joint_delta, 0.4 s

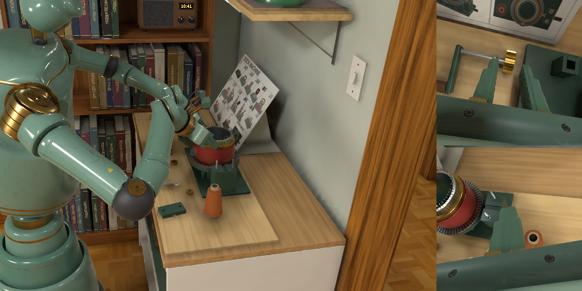R joints 68 41 -61 125 63 -91 -102, 547 -109 240, 70 29 -65, 38 -92 0, 0. L joints 60 52 -71 97 46 -65 -101, 615 304 67, 67 4 -74, 5 -100 -1, 28. Torso joints 285. Base. Camera 282 -1269 882, 20 85 -48, 98 -20 6

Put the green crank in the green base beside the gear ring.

L489469493441471542484500 B500500500
